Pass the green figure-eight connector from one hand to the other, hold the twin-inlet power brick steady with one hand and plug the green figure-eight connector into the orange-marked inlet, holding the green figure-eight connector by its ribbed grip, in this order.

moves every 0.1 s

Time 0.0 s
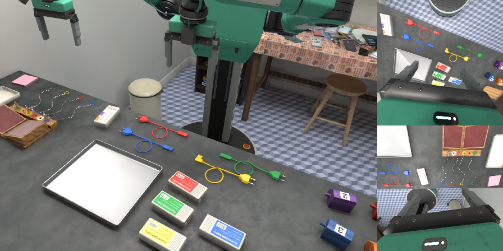C538 R405593469499600500405499530110e405533562 L508590420500600500595500470110e599548440

R502499501500500500497 L502499501
R505506500
R511517498500500500496
R518531496
R525542494500500500495
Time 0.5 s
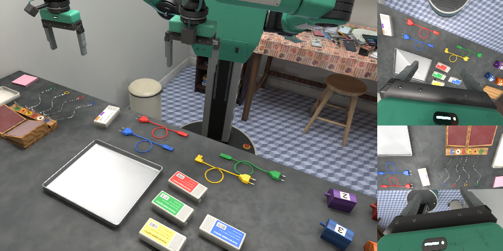C538 R410604467499600500405499530098e404534560 L509590420500600500595500470110e599548440

R528548493
R528548493500500500496
R528548493
R528548493
R528548493
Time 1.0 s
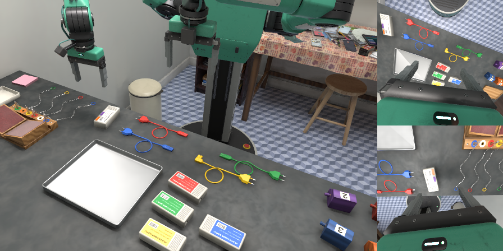C538 R425631463499600501404499530094e405537547 L508590420500600500595500470110e599548440

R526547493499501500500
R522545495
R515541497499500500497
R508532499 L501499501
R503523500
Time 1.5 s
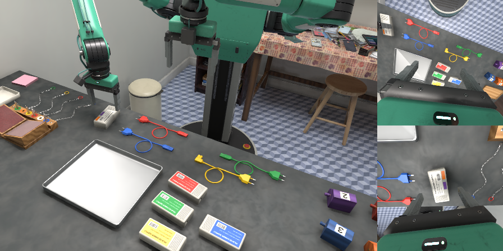C538 R433653461500600500405500530091e407542533 L508590420500600500595500470110e598548440

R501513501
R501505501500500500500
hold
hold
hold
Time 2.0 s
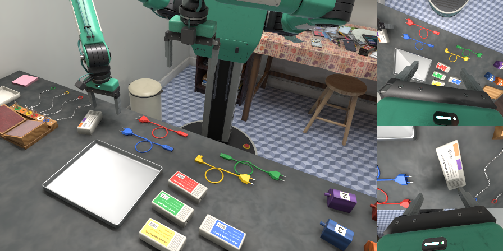C538 R433656461500600500405500530091e407544531 L508590420500600500595500470110e598548440

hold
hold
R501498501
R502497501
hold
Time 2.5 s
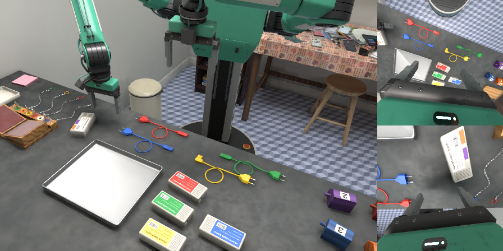C538 R433655461500600500405500530091e407544531 L508590420500600500595500470110e598548440

hold
R500499500
R494499497500498500500
R487499493500496500500
R479500488500494500500
R474500484500492500500
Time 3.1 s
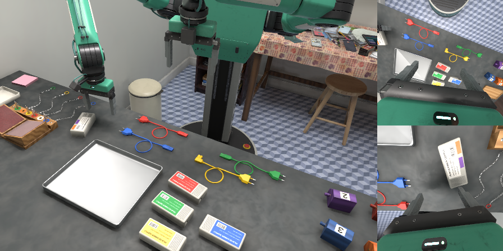C538 R428655458500600500403500525091e406546531 L508590420500600500595500470110e598548440

R472499483500491500500
R472499484500491500500
R478499487499493500500
R484499491499495500500
R492498495
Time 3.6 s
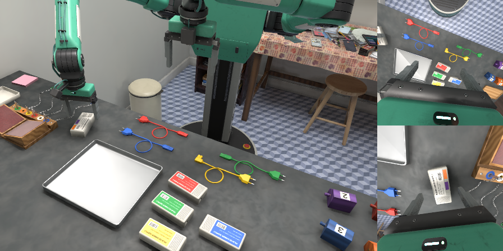C538 R415656450501600500401501511091e404552529 L508590420500600500595500470110e598548440

R498499499
R501499501500500501500
hold
hold
hold
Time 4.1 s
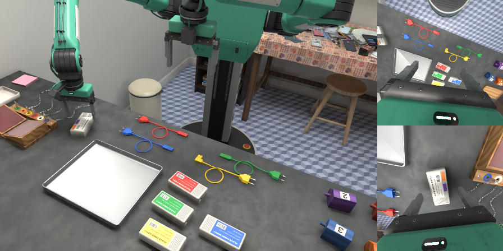C538 R414656449500600500401500510091e404552529 L508590420500600500595500470110e598548440

R502504500
R502509499
R502513499
R501514500
R501512501
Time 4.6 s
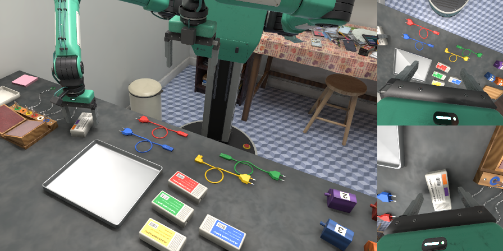C538 R414662449500600500401500510091e404555526 L508590420500600500595500470110e598548440

R501508501
R501504501
hold
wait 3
R501498500500500500460
R501498500500500500460
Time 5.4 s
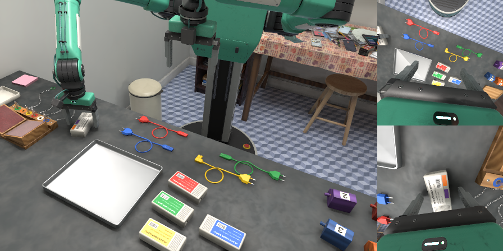C538 R414664449500600500401500510084e404556526 L508590420500600500595500470110e598548440

R502499501500500500460
R502499501500500500460
R501499501500500500490
R501499501500500500490
R501496501500501500490 L504504500500503500495
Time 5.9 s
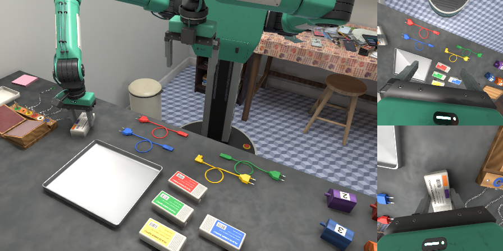C538 R414664449500600500401500510050e404556526 L509590420500600500595500470110e598548440

R503491501 L508511500500509500500
R510488504500507501500 L513520499500517500485
R520489509500516501500 L518528498500523501500
R527492513500521500500 L521534498500526501491
R530496515500523500500 L521535498500527500500e518521492
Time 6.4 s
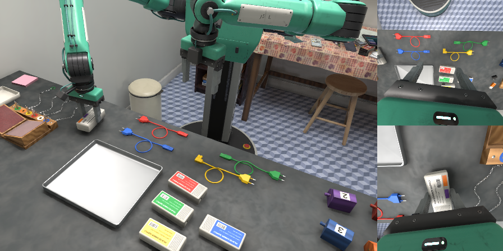C538 R423660453500600500406500534050e406550527 L516604419500600500577500436086e607557436

R530498515500524500500 L519535498500527500491e517519494
R529499515500525500500 L519534498500527500500
R525502512500521500500e505495495 L520534498500527500491
R517506508500513500500e500505495 L521534498500527500500
R509509505501507499500e497510496 L520534498500527500490
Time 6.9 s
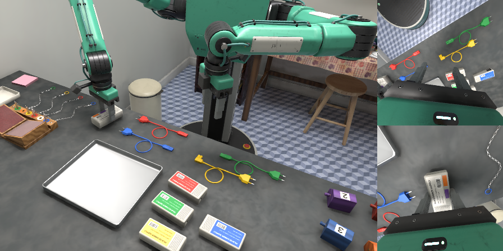C538 R434662459500600500424500565050e409546525 L527623418500600500536500407059e617567434

R504507502e498509495 L519535498499527500500
R502503501500501500500e499505496 L519534498499527500492
L520534498500528500500
R501500501500500500518 L520535498500527500500
L518538498500527500500
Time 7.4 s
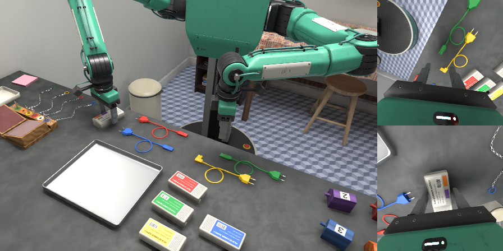C538 R435664460501600500425500566068e408548525 L537643417500600500484500401050e627579434

L513537499500524500500
L508535499500520500500e503516500
L504530500499515500500
L502524500499511500500
L501515501500506500500
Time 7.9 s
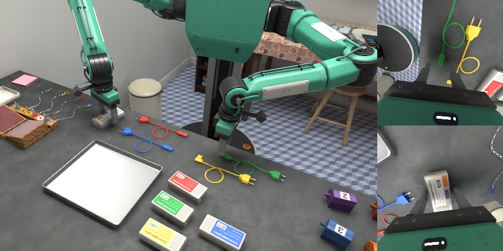C538 R435664460500600500425500566068e408548525 L540660416500600500455500411050e630587434

hold
hold
hold
hold
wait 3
L501498501500501500500
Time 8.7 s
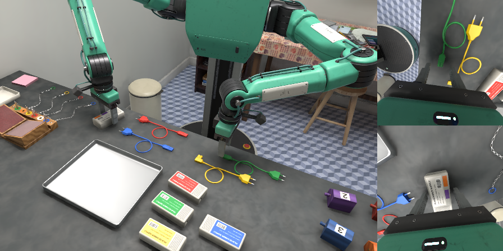C538 R435664460500600500425500566068e408548525 L540661417500600500455500411050e630588434

hold
hold
hold
R501489501 L502504500500500500495
R501478501 L503509499
R501468501 L503513499499501501500
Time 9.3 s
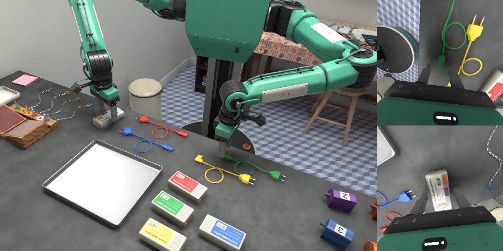C538 R435660460500600500425500566068e408546527 L540662416500600500454500411045e630589434

R501463501 L502513499
R501466500 L501511500500500500500
R501475500 L501508501
R501487501
R501495501
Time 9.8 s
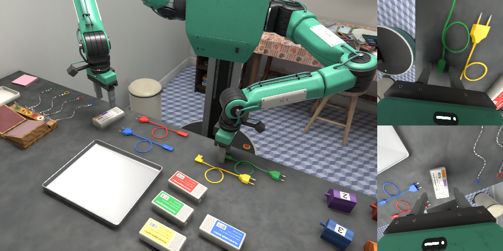C538 R435645460500600500425500566068e408540534 L541668416500600500454500411045e630592434

L500499500
hold
hold
hold
L501500501500500500460
L501500501500500500460
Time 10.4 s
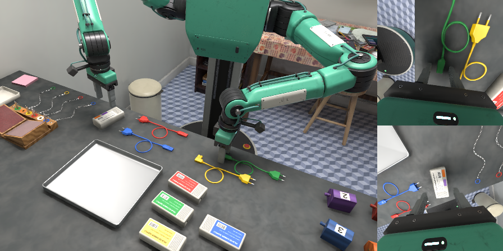C538 R435645460500600500425500566068e408540533 L541668416500600500453500411040e630592434

L501499501500500500460
hold
hold
hold
R504494499497497500500 L501495500
R510486495492493500500 L501488500
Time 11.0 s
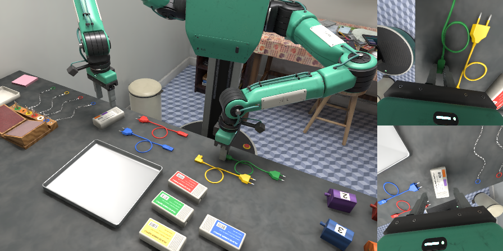C538 R436645459500600499424501565068e408539534 L541667416500600500454500411017e630592434

R517476490487488500503e500498505 L501475501501500502500e505488500
R524467485482484499500e497495519 L502461500504500506500e513485502
R528461482479481498500 L503449499508501512500e524489504
R529460483479480499500 L505441500513502518500e534495508
R529459482479480499500 L506436499516502522500
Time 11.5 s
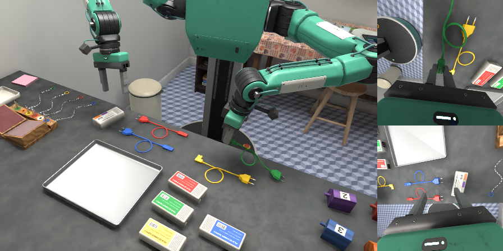C538 R448627452508594468409520536071e405537545 L542645416483598511452501412017e640586437

R529460482479480498500 L507435498517502524500
R529460483479480498504 L507435498516502524500e526502509
R530459483478480498500 L506433498516502524500e520501508
R529458484479480499505 L506432499516502523500e514503505
R529458485479480499500 L507432499517502523500e509505504
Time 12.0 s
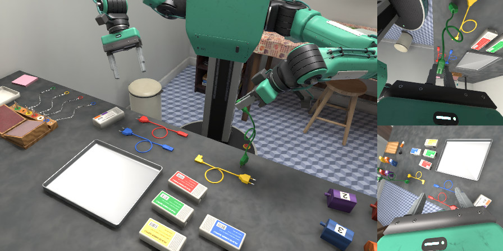C538 R464605443529575441405528489076e401541552 L545610414444574536448503414017e654586442

R530458485478480498500 L506431498517502524500e503506501
R531458486478480498500 L503432499517502524500e500507500
R530459487479480498504 L495438501517503524500e490516496
R530458487479480498500 L484443504518503525500e478530492
R530459487479480498500e495521480 L469455507518502525500e462545488
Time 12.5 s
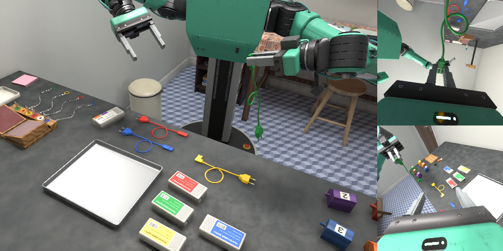C538 R481583435556548433419519445080e397551549 L544575414422529555443503418017e651593441

R531459487479480498500e498521475 L453467511517502524500e446557489
R532464486481482498500e501520469 L443479514516502522500e432563493
R533474483485486498500e505515464 L439488516514502520500e422564501
R530487483490491499500e508510465 L444494514512501516500e427553508
R523497486495496499500e508505473 L456496512510501513500e445534509
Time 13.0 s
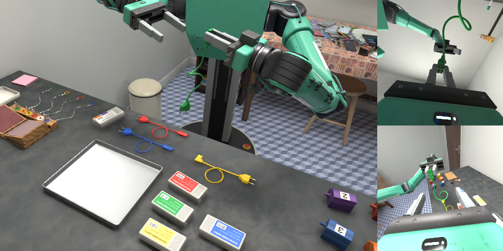C538 R498567427576527441439501421080e400558534 L515564419421483559440500420017e617623438

R515501492 L473497509506500508500
R508501498 L489498505
L498499502501500501500
hold
hold
